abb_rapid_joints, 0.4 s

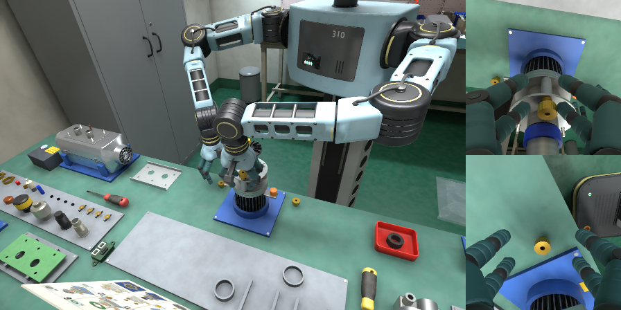R joints 84 46 -119 104 -101 54 67, 425 -183 57, 1 8 -100, -99 10 0, 70, tips 19 -44 131, 19 43 131, -19 43 131, -19 -43 131. L joints 83 16 -92 76 -84 84 1, 479 15 192, -17 -11 -98, 52 -85 0, 32, tips 18 24 131, 19 -24 131, -19 -23 131, -19 24 131. Torso joints 786. Base. Camera 825 423 693, -49 -62 -61, -75 66 -8
T_ROB_R: MoveAbsJ [84.4,46.1,-119.3,103.7,-101.3,54.5,67.2], vmax, fine, tool0;
T_ROB_R: g_MoveTo 70.2;
T_ROB_R: Set_thumb [18.5,-43.6,130.7];
T_ROB_R: Set_index [18.6,42.8,130.6];
T_ROB_R: Set_middle [-18.6,43.0,130.9];
T_ROB_R: Set_ring [-18.6,-42.7,130.7];
T_ROB_L: MoveAbsJ [82.7,16.5,-91.5,76.3,-84.3,84.4,0.5], vmax, fine, tool0;
T_ROB_L: g_MoveTo 31.6;
T_ROB_L: Set_thumb [18.4,23.8,130.9];
T_ROB_L: Set_index [18.6,-24.1,131.3];
T_ROB_L: Set_middle [-18.6,-23.4,130.9];
T_ROB_L: Set_ring [-18.6,24.2,131.2];
Set_torso [785.9];
Set_base [0.0,0.0,0.0];

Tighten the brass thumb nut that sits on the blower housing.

T_ROB_R: MoveAbsJ [84.4,46.1,-119.3,103.6,-101.4,54.4,67.2], vmax, fine, tool0;
T_ROB_R: g_MoveTo 70.4;
T_ROB_R: Set_thumb [18.5,-43.4,130.7];
T_ROB_R: Set_index [18.6,43.1,130.6];
T_ROB_R: Set_middle [-18.6,43.7,130.4];
T_ROB_R: Set_ring [-18.6,-43.0,130.7];
T_ROB_L: MoveAbsJ [82.5,17.8,-91.5,79.2,-84.8,82.6,10.0], vmax, fine, tool0;
T_ROB_L: g_MoveTo 31.8;
T_ROB_L: Set_thumb [18.4,24.5,131.0];
T_ROB_L: Set_index [18.6,-23.7,131.4];
T_ROB_L: Set_middle [-18.6,-24.5,130.8];
T_ROB_L: Set_ring [-18.6,23.5,130.7];
Set_base [-0.3,-0.1,0.0];
